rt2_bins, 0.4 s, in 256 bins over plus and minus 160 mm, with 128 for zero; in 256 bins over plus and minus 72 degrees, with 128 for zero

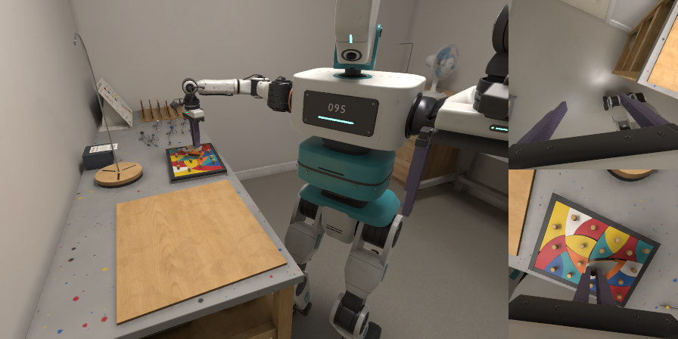R 88 -678 90, 0 0 -100, -27 -96 0, 12. L 408 318 310, 0 0 -100, 0 -100 0, 128. Base. Camera 850 295 573, -69 -57 -46, -63 78 -2

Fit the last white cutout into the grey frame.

0 125 126 119 128 128 128 254 128 128 128 128 128 128 0 128 128 128
